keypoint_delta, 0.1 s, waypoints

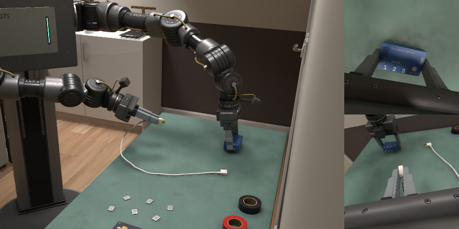R -42 495 1137, 92 37 -8, -8 0 -100, 9. L 222 580 1165, 16 99 -6, -34 -1 -94, 79. Camera 1426, 1 39 92, 100 -3 0

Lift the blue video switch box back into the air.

R500499499499502495501502510 L500506499491501475509501524
